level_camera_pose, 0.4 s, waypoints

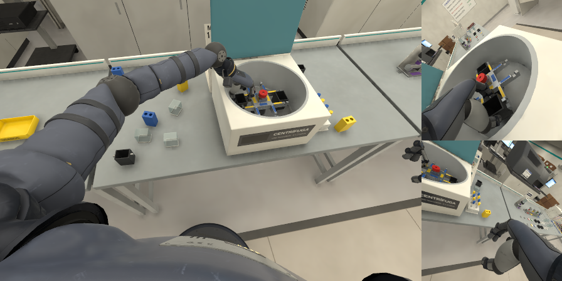R 479 388 168, 0 100 -1, 36 1 93, 43, tips 15 18 125, 24 76 125, 7 76 125, -10 40 66, -21 39 60. L 120 527 518, 1 100 -2, -98 0 -18, 34, tips 16 -21 124, 24 -71 125, 7 -71 125, -10 -43 56, -22 -42 51. Base. Camera 665, 0 85 53, 100 0 0
R620597292500600499536501593043t500500500i500500500m500500500r500500500l500500500 L530632379501600498402500482034t500500500i500500500m500500500r500500500l500500500 B500500500

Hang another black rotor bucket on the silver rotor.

R620597292499600500535501594043i500501500 L530634379501600498402501482019t503471491i498515496m499514495
